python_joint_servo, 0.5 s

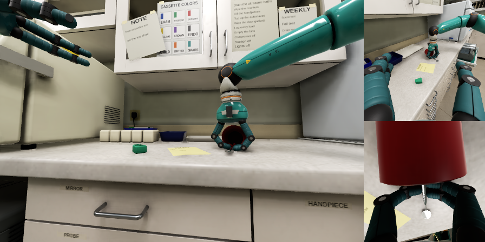R joints 132 51 -97 84 -71 80 -10, 575 -100 -1, 4 -1 -100, -39 -92 0, 5, tips 0 -12 128, 12 10 130, -12 11 129. L joints 33 61 54 138 -71 70 -95, 384 244 234, 62 -77 -14, -79 -60 -13, 126, tips 0 75 145, 12 -74 147, -12 -74 147. Torso joints 377. Camera 182 10 65, 99 12 7, 12 -99 0
right.servo_j([2.301, 0.897, -1.697, 1.467, -1.244, 1.388, -0.173])
right.gripper.move(0.005)
right.move_thumb(0.000, -0.012, 0.128)
right.move_index(0.012, 0.010, 0.130)
right.move_middle(-0.012, 0.011, 0.129)
left.servo_j([0.570, 1.058, 0.945, 2.411, -1.235, 1.215, -1.656])
left.gripper.move(0.126)
left.move_thumb(0.000, 0.075, 0.145)
left.move_index(0.012, -0.074, 0.147)
left.move_middle(-0.012, -0.074, 0.147)
torso.move(0.377)

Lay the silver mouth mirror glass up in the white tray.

right.servo_j([2.307, 0.900, -1.692, 1.466, -1.240, 1.396, -0.174])
right.gripper.move(0.003)
right.move_thumb(0.000, -0.010, 0.127)
right.move_index(0.012, 0.008, 0.129)
